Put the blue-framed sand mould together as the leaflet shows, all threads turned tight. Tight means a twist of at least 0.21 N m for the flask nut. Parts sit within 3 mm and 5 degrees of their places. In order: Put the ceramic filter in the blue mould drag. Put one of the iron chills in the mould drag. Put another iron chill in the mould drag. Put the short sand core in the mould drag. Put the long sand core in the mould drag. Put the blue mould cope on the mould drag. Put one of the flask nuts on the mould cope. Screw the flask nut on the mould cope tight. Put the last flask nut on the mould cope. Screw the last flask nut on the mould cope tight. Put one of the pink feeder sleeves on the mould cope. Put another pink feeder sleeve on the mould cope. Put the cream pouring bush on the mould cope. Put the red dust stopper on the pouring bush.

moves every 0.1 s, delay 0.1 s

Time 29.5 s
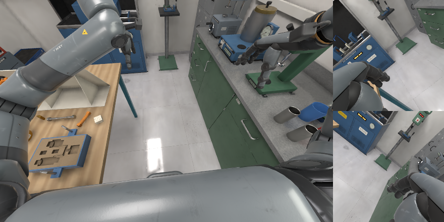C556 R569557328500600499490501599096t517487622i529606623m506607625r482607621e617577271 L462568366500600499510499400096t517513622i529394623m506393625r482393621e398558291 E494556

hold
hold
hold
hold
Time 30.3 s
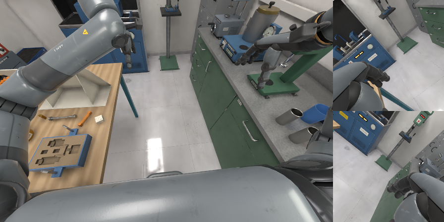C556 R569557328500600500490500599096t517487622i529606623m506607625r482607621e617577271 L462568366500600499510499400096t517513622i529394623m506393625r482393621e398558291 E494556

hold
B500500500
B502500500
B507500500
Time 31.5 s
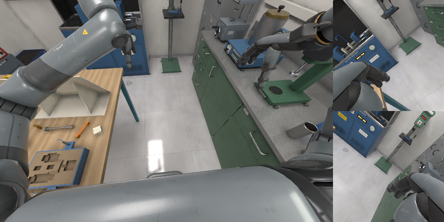C556 R569557328500600500490500599096t517487622i529606623m506607625r482607621e617577271 L462568366500600500510500400096t517513622i529394623m506393625r482393621e398558291 E494556

B553499496
B557498496
B559498497
B563498499
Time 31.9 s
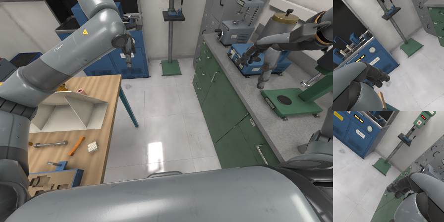C556 R569557328500600500490500599096t517487622i529606623m506607625r482607621e617577271 L462568366500600500510500400096t517513622i529394623m506393625r482393621e398558291 E494556

B566499502
B568499502
B570499502
B572499502
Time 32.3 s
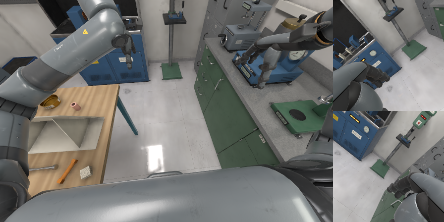C556 R569557328500600500490500599096t517487622i529606623m506607625r482607621e617577271 L462568366500600499510500400096t517513622i529394623m506393625r482393621e398558291 E494556

B572499503
B573499504
B574499504
B573500504
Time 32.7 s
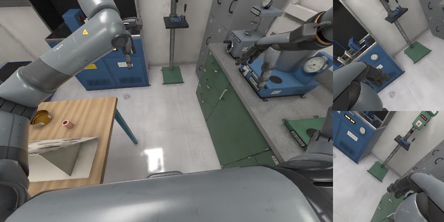C556 R569557328500600500490500599096t517487622i529606623m506607625r482607621e617577271 L462568366500600499510500400096t517513622i529394623m506393625r482393621e398558291 E494556

B573500504
B572500502
B569500501
B568500501
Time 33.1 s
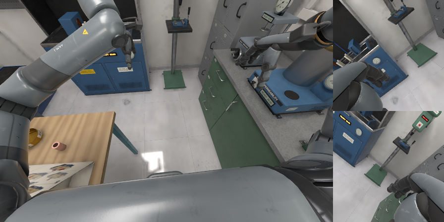C556 R569557328500600500490500599096t517487622i529606623m506607625r482607621e617577271 L462568366500600499510499400096t517513622i529394623m506393625r482393621e398558291 E494556

B566500501
B563500501
B560500501
B557500501
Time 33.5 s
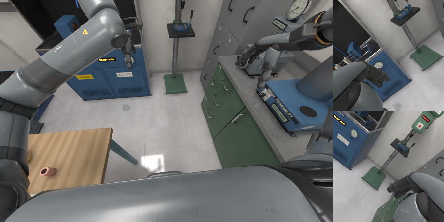C556 R569557328500600499490501599096t517487622i529606623m506607625r482607621e617577271 L462568366500600499510499400096t517513622i529394623m506393625r482393621e398558291 E494556

B553500501
B548500501
B543500501
B539500501
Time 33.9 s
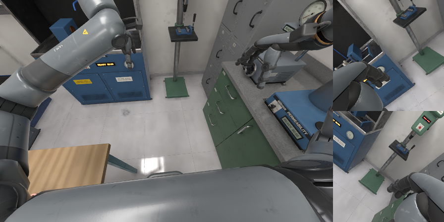C556 R569557328500600499490501599096t517487622i529606623m506607625r482607621e617577271 L462568366500600499510499400096t517513622i529394623m506393625r482393621e398558291 E494556

B534500500
B529500500
B523500500
B518500500
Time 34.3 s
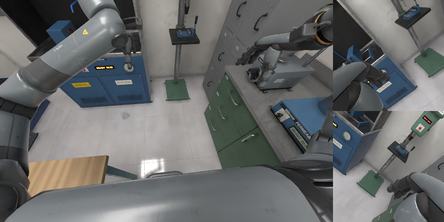C556 R569557328500600499490501599096t517487622i529606623m506607625r482607621e617577271 L462568366500600499510499400096t517513622i529394623m506393625r482393621e398558291 E494556

B512500500
B507500500
B502500501
B500500506
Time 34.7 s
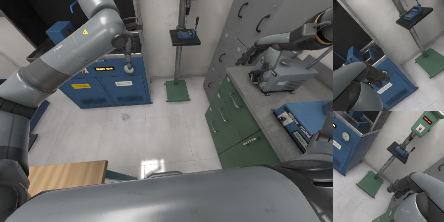C556 R569557328500600499490501599096t517487622i529606623m506607625r482607621e617577271 L462568366500600499510499400096t517513622i529394623m506393625r482393621e398558291 E494556

B500500514
B500500524
L498501501 B500500533
R498500501 B500500541
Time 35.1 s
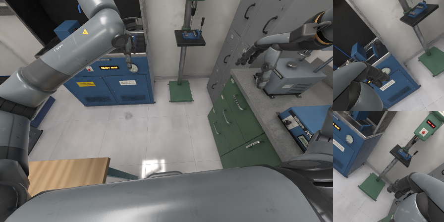C556 R569557328500600500490500599096t517487622i529606623m506607625r482607621e617577271 L462568366499600499510499400096t517513622i529394623m506393625r482393621e397558291 E494556

B500500548
L499499499 B500500554
R499499500 L499499499 B500500560
B500500566
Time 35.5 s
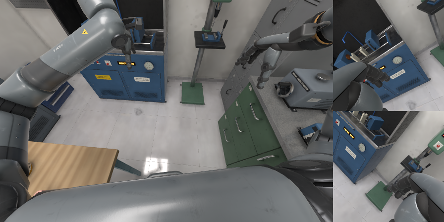C556 R569557328500600500490500599096t517487622i529606623m506607625r482607621e617577271 L462568366499600499510499400096t517513622i529394623m506393625r482393621e397558291 E494556

R499500500 B500500571
B500500575
L499500499 B500500579
B500500581
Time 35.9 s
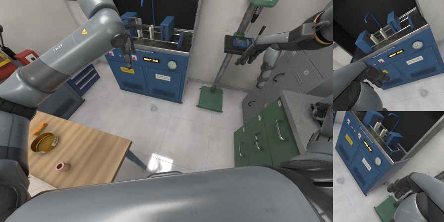C556 R569557328500600500490500599096t517487622i529606623m506607625r482607621e617577271 L462568366500600499510499400096t517513622i529394623m506393625r482393621e397558291 E494556

B500500582
R499500500 B500500583
B500500584
B500500583
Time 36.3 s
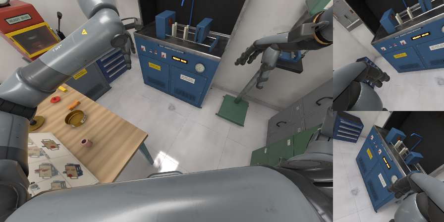C556 R569557328500600499490500599096t517487622i529606623m506607625r482607621e617577271 L462568366500600499510499400096t517513622i529394623m506393625r482393621e397558291 E494556

B500500581
B500500578
B500500574
B500500569
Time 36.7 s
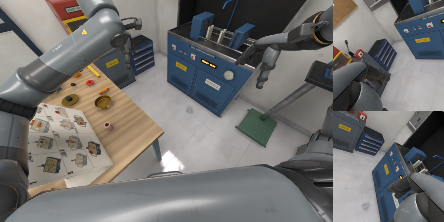C556 R569557328500600500490500599096t517487622i529606623m506607625r482607621e618577268 L462568366500600499510499400096t517513622i529394623m506393625r482393621e399558294 E494556

R501500499 B500500564
B500500558
B500499551
B500499544
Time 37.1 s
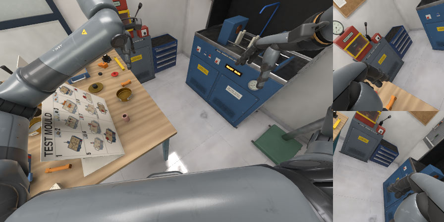C556 R569557328500600500490500599096t517487622i529606623m506607625r482607621e618577269 L462568366500600499510499400096t517513622i529394623m506393625r482393621e399558293 E494556

B500499537
L502500500 B500499529
R501500500 B500499521
R502500499 B500499512
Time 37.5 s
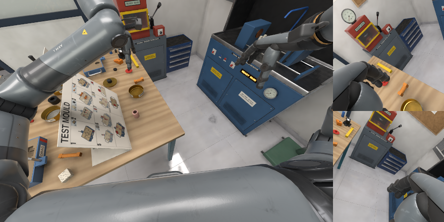C556 R569557328500600500490500599096t517487622i529606623m506607625r482607621e618577271 L462568366500600499510499400096t517513622i529394623m506393625r482393621e398558292 E494556

L501499500
hold
hold
hold
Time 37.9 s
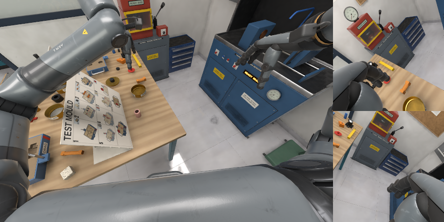C556 R569557328500600500490500599096t517487622i529606623m506607625r482607621e617577271 L462568366500600499510499400096t517513622i529394623m506393625r482393621e397558291 E494556

L500500500
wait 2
B500500500
R500496500e500496500 L500496500e500496500
R500490500e500490500 L500490500e500490500
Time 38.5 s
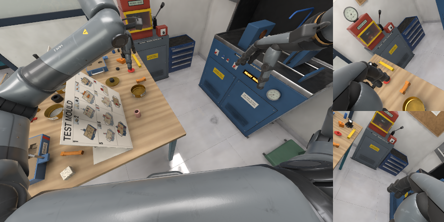C556 R569557328500600500490500599096t517487622i529606623m506607625r482607621e617577271 L462568366500600499510499400096t517513622i529394623m506393625r482393621e398557291 E494556

R500483500e500484500 L500483500e500483500
R500478499e500479501 L500478499e500479500
R500474499e501474502 L500473499e501477501
R500475499e501475502 L500474500e501478501
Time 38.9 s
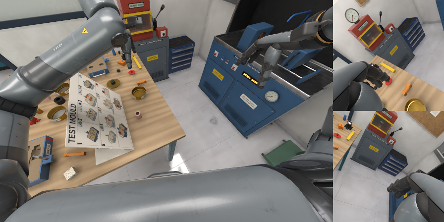C556 R569557328500600500490500599096t517487622i529606623m506607625r482607621e617577271 L462567366500600499510499400096t517513622i529394623m506393625r482393621e398557291 E494556

R500479500e500479501 L500479500e500480500
R500481500e500481500 L500482500e500481500
R499481500e500481500 L500482500e500481500
R499481500e500481500 L500481500e500481500
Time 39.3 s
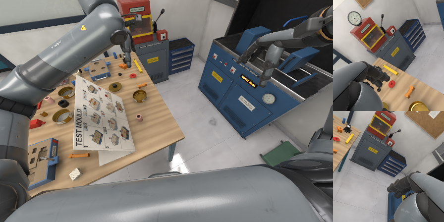C556 R569555328500600499490501599096t517487622i529606623m506607625r482607621e617576272 L462566366500600499510499400096t517513622i529394623m506393625r482393621e398557292 E494556

R500482500e500482499 L500482500e500482499
R500481500e500482499 L499482500e500481499
R500478500e500478500 L500478500e500479500
R500478500e500478500 L500477500e500478500
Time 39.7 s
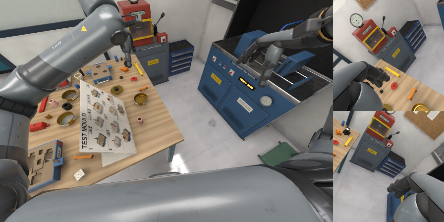C556 R569556328500600500490500600096t517487622i529606623m506607625r482607621e617576272 L462567366500600499510499400096t517513622i529394623m506393625r482393621e398557292 E494556

R500479500e500479500 L500479499e500478500
R500480499e500480500 L500480499e499479500
R500482499e500482499 L500482500e500482500
R500487500e499486497 L500487500e499484498
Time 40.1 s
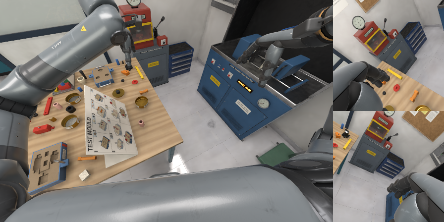C556 R569555328500600500490500599096t517487622i529606623m506607625r482607621e617575272 L462566366500600499510500400096t517513622i529394623m506393625r482393621e398556292 E494556

R500494500e499493496 L500494500
Re499499499
hold
hold
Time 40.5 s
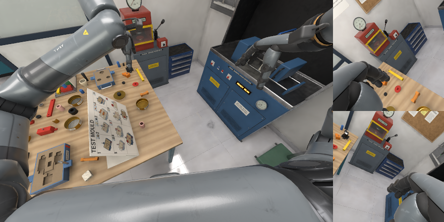C556 R569557328500600500490500599096t517487622i529606623m506607625r482607621e617578271 L462568366500600499510499400096t517513622i529394623m506393625r482393621e398558291 E494556

hold
hold
E511499
E534497
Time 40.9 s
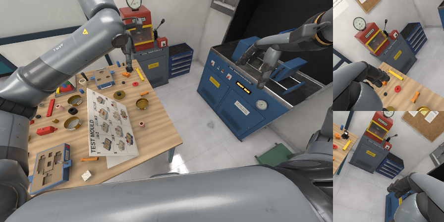C556 R569557328500600500490500600096t517487622i529606623m506607625r482607621e617577271 L462568366500600499510499400096t517513622i529394623m506393625r482393621e398558291 E494556

E566495
E598492
E625490
E643489
